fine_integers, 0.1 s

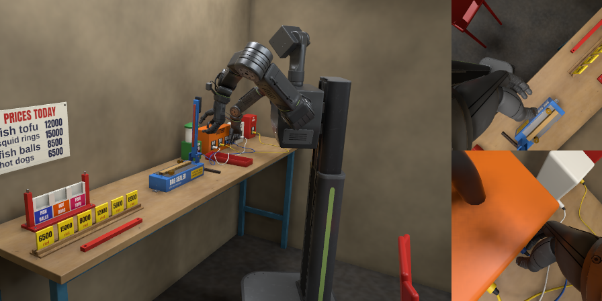R 288 -698 45, 27 34 -90, -30 -86 -42, 23, tips 13 22 104, 20 57 105, 5 57 105, -8 34 53, -18 33 48. L 412 104 302, 71 -34 -61, 45 -45 77, 26, tips 12 -20 105, 20 -59 105, 5 -58 105, -9 -34 56, -18 -33 50. Base. Camera 342 1667 627, -1 -97 -26, -100 0 4
28795,-69823,4527,-26820,4910,-2909,2255,1300,2174,10406,1999,5674,10479,505,5705,10484,-844,3406,5289,-1837,3333,4775,41218,10398,30196,20970,10283,7142,2635,1239,-1951,10467,1986,-5855,10524,499,-5837,10546,-851,-3401,5554,-1802,-3252,5005,0,0,0

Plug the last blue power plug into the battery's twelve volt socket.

28243,-69738,4807,-26814,4908,-2921,2854,1300,1674,10407,1999,6174,10479,505,6205,10484,-847,3429,5475,-1831,3332,4860,41230,10390,30198,20966,10276,7155,2622,1253,-1944,10465,1985,-5832,10524,496,-5842,10543,-852,-3400,5565,-1743,-3261,4930,-1,3,1
